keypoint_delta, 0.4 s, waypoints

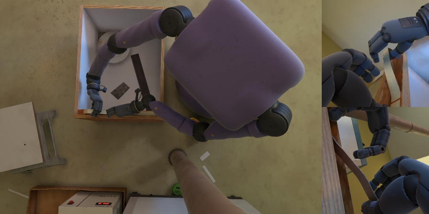R -337 1289 88, -28 11 -95, 56 -79 -26, 15, tips 18 23 106, 26 54 107, 7 54 107. L -232 1308 88, -50 83 -25, 81 55 21, 54, tips 16 -6 106, 26 -75 106, 7 -75 106. Camera 1787, 0 100 9, 100 0 0

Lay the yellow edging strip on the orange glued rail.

R497499498489499506481506506t500500500i500500501m500500500 L501501499503503502496498500t502504499i500501500m500501500
